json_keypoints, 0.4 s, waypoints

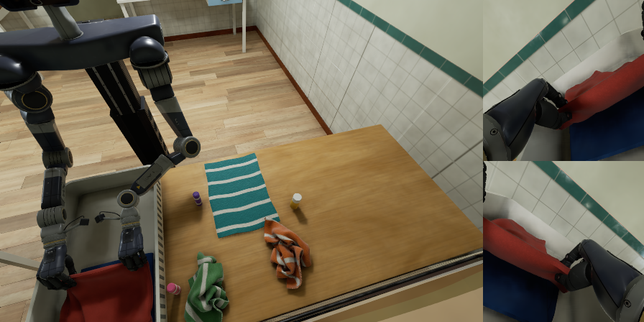R 616 -220 899, 50 5 -86, 86 -1 50, 3, tips 16 32 125, 22 50 125, 8 49 126, -13 47 121, -27 49 109. L 619 -16 899, 50 -6 -86, -87 1 -50, 2, tips 16 -33 125, 22 -50 126, 7 -50 127, -13 -48 122, -28 -49 109. Base. Camera 875 321 1733, -57 15 -80, 27 96 -1
{"right": {"points": [555.6, -225.3, 1002.9, 605.9, -219.8, 893.5, 625.7, -220.0, 905.0], "thumb": [16.3, 31.6, 124.6], "index": [22.4, 49.6, 125.5], "middle": [8.4, 49.3, 126.3], "ring": [-12.6, 47.3, 121.3], "little": [-27.2, 49.3, 109.3]}, "left": {"points": [559.2, -8.6, 1002.5, 609.5, -15.8, 893.2, 629.0, -16.0, 904.5], "thumb": [16.0, -32.6, 125.0], "index": [22.2, -50.2, 125.6], "middle": [6.8, -49.9, 126.7], "ring": [-12.7, -47.8, 121.8], "little": [-27.7, -49.1, 109.5]}, "base": [0.0, 0.0, 0.000]}

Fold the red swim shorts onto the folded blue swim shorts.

{"right": {"points": [542.1, -225.8, 985.4, 595.3, -220.1, 877.6, 612.5, -220.3, 887.9], "thumb": [18.6, 65.3, 110.4], "index": [18.4, 30.6, 117.1], "middle": [5.3, 38.6, 120.4], "ring": [-12.5, 47.4, 121.2], "little": [-27.1, 50.1, 109.3]}, "left": {"points": [545.1, -8.0, 986.2, 598.1, -15.0, 878.3, 615.4, -15.3, 888.6], "thumb": [19.2, -67.3, 109.9], "index": [19.2, -30.8, 116.4], "middle": [5.0, -38.8, 120.3], "ring": [-12.5, -46.5, 121.2], "little": [-27.1, -49.4, 109.3]}}
